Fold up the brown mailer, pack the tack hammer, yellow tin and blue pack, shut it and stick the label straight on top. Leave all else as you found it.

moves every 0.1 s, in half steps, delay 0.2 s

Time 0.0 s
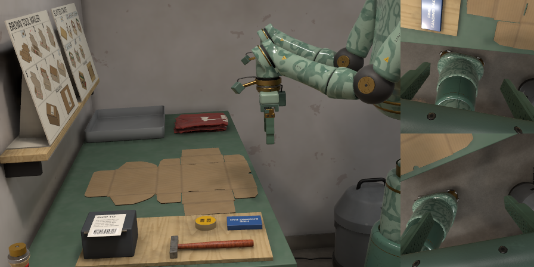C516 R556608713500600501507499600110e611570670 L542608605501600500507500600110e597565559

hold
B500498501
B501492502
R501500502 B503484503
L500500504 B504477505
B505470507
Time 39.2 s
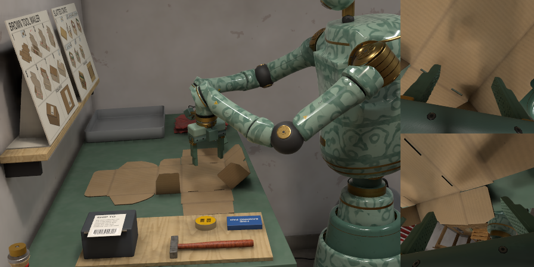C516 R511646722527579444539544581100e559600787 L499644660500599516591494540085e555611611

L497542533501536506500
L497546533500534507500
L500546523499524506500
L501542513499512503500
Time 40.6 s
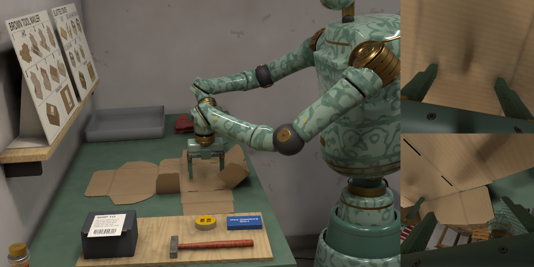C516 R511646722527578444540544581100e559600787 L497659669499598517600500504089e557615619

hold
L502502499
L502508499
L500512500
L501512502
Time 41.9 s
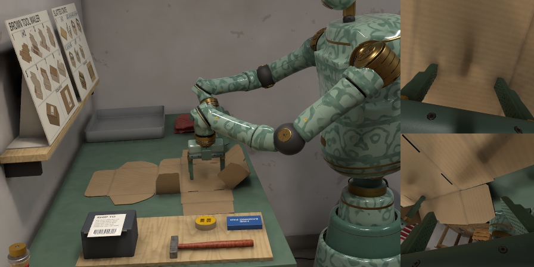C516 R513647720524578443539546580100e561601789 L498660669500598517600500504089e557614619

R513514475
R504510476500500496500
R487496480500500488500
R471480483500500481500
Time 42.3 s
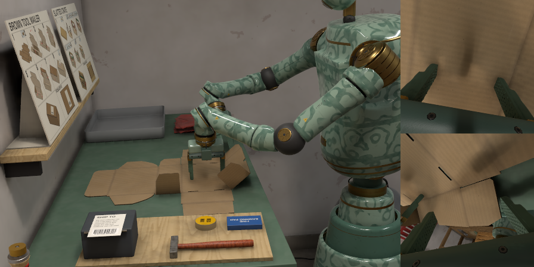C516 R517649715522578441540548578100e563603789 L498660669500598517600500504089e557614619

R461474479500500481500
R462474477500500488500
R468474471499500498500
R475474464500500507500
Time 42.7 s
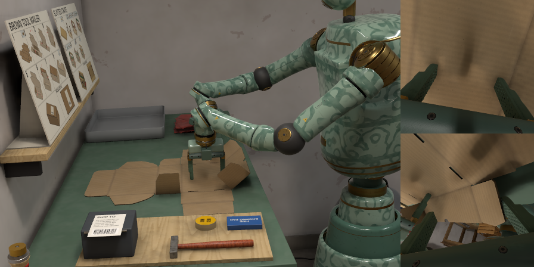C516 R510644711531575442545542579100e554601780 L498660669500599517600500504089e557615619

R483476454500502514500
R494478445498502520500
R507486444499500522500
R516496446499500522500
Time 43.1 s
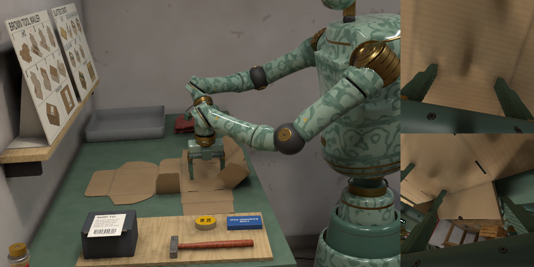C516 R507640703525577442542545578100e551600777 L498660669500598517600500504089e557615619

R522510449498500520500
R525518454497500518500
R525522465499502513500
R520522476498502508500e516526495
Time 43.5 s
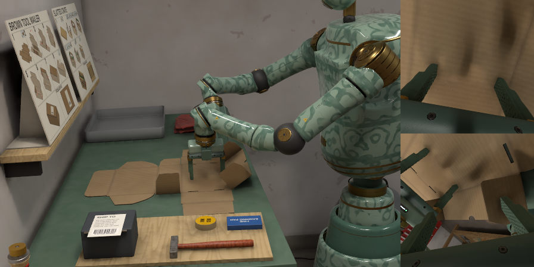C516 R512640691513580441534552578100e552602776 L498660669500598517600500504089e557614619

R510518486
R502508496
R485490514501500494500
R470476531500500488500
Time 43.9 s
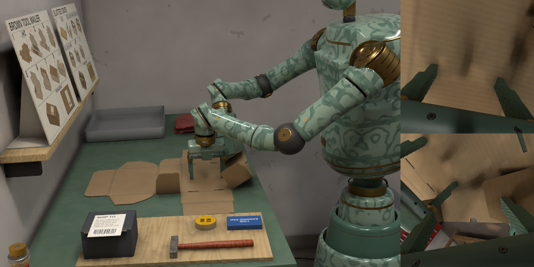C516 R516643687508580441531554578100e555607775 L498660669500598517600500504089e557614619

R464476541499500484500
R466482547500498481500
R470490547501496487500
R475498544502494499500
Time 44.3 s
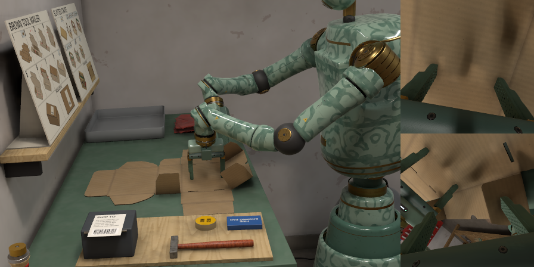C516 R509638695517579441537550578100e552602776 L498660669500598517600500504089e557614619

R477498538504492514500
R476496534504488528500
R476494529504486533500
R476496529505486535500
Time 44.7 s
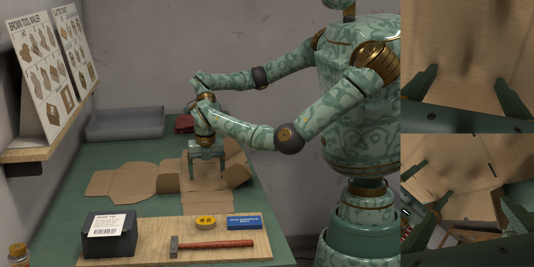C516 R505637703515581443530551581100e552600778 L498660669500598517600500504089e557614619

R471498525507486534500
R465504524511488533500
R453510520516492530500
R444516516522494528500
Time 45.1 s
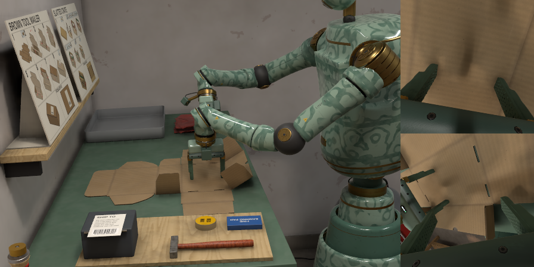C516 R499636709497586449505551586100e555600783 L498660669500598517600500504089e557614619

R437524509526498524500
R431532503532504520500
R427534501533506519500
R427534501533506519500
